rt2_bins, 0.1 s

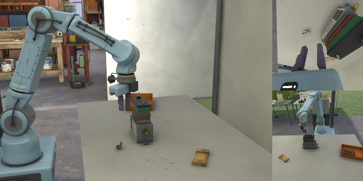R 476 -152 952, 0 1 -100, 75 67 1, 28. Camera 284 -1227 1292, 20 95 -25, 98 -21 -2

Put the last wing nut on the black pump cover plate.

0 123 119 113 128 128 94 154
